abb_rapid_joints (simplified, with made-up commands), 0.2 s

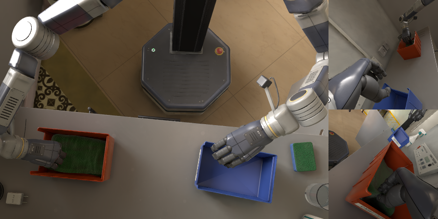R joints 55 74 -74 30 107 -95 -115, 520 -453 60, 11 4 -99, 7 100 4, 4, tips 15 31 126, 21 50 125, 4 50 127, -13 47 121, -28 49 109. L joints 43 57 -59 104 75 -66 -16, 503 50 231, 19 -32 -93, -47 80 -38, 30, tips 15 -24 124, 21 -70 125, 4 -69 125, -13 -69 122, -28 -72 109. Torso joints 559. Camera 562 -104 1067, -18 -1 -98, -2 100 0
T_ROB_R: MoveAbsJ [55.5,73.8,-74.1,29.9,106.8,-94.6,-115.4], v10, fine, tool0;
T_ROB_R: g_MoveTo 3.8;
T_ROB_R: Set_thumb [14.6,30.9,125.6];
T_ROB_R: Set_index [21.2,49.9,125.4];
T_ROB_R: Set_middle [3.9,49.6,127.0];
T_ROB_R: Set_ring [-12.6,46.9,121.2];
T_ROB_R: Set_little [-28.0,49.0,108.7];
T_ROB_L: MoveAbsJ [43.1,56.8,-58.7,103.8,75.3,-66.5,-16.0], v10, fine, tool0;
T_ROB_L: g_MoveTo 30.0;
T_ROB_L: Set_thumb [15.2,-24.4,123.8];
T_ROB_L: Set_index [21.1,-69.5,125.4];
T_ROB_L: Set_middle [4.1,-69.3,125.0];
T_ROB_L: Set_ring [-12.7,-69.5,121.9];
T_ROB_L: Set_little [-27.6,-71.9,109.1];
Set_torso [559.3];

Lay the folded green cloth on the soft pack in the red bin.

T_ROB_R: MoveAbsJ [55.1,73.9,-74.1,28.7,106.5,-94.6,-116.2], v30, fine, tool0;
T_ROB_R: g_MoveTo 0.0;
T_ROB_R: Set_thumb [16.4,50.2,119.3];
T_ROB_R: Set_index [20.2,41.8,122.3];
T_ROB_R: Set_middle [4.1,43.5,123.3];
T_ROB_R: Set_ring [-12.6,46.7,121.1];
T_ROB_R: Set_little [-27.9,49.0,108.7];
T_ROB_L: g_MoveTo 30.4;
T_ROB_L: Set_thumb [15.2,-24.5,123.8];
T_ROB_L: Set_index [21.1,-69.4,125.4];
T_ROB_L: Set_middle [4.1,-68.8,125.0];
T_ROB_L: Set_little [-27.6,-72.0,109.1];
